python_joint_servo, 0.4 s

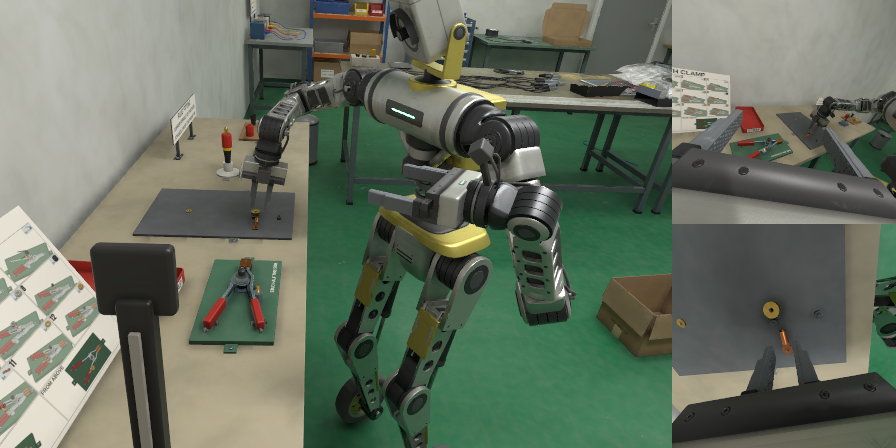R joints 1 72 -20 136 -125 87 171, 306 -308 61, 16 -6 -99, -84 51 -17, 25. L joints 3 33 40 129 -63 84 -30, 332 241 346, 41 -91 -7, -91 -41 2, 110. Torso joints 464. Base. Camera 802 756 648, -51 -72 -48, -83 55 6
right.servo_j([0.024, 1.253, -0.346, 2.373, -2.176, 1.526, 2.977])
right.gripper.move(0.025)
left.servo_j([0.060, 0.577, 0.694, 2.259, -1.095, 1.467, -0.532])
left.gripper.move(0.110)
torso.move(0.464)
base.move(0.000, 0.000, 0.000)

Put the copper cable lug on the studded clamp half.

right.servo_j([0.139, 1.122, -0.433, 2.164, -2.087, 1.610, 2.816])
right.gripper.move(0.026)
left.servo_j([0.059, 0.577, 0.695, 2.259, -1.095, 1.467, -0.532])
